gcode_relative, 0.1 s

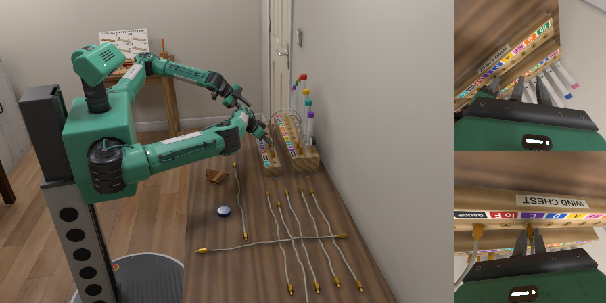R 730 227 79, 64 13 -76, -18 98 2, 15. L 676 383 196, 71 -7 -70, 59 59 55, 26. Base. Camera 234 -1280 921, 17 86 -49, 97 -23 -6

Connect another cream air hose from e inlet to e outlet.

T1 G91 G1 X0.0 Y0.0 Z0.0 A0.0 B0.0 C0.0 S0.0
